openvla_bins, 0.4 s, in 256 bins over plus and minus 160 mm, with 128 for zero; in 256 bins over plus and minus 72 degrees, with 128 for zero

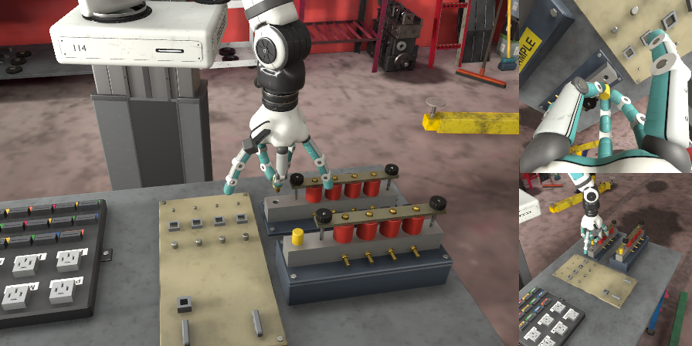R 32 7 878, -1 82 58, -11 -57 81, 11, tips 0 -13 145, 90 -29 145, 8 10 146, -9 12 147, -90 -29 145. Camera 1477, 1 -82 -58

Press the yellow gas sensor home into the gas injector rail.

128 136 134 128 128 128 0 128 128 128 128 128 128 128 128 128 128 128 128 128 128 128
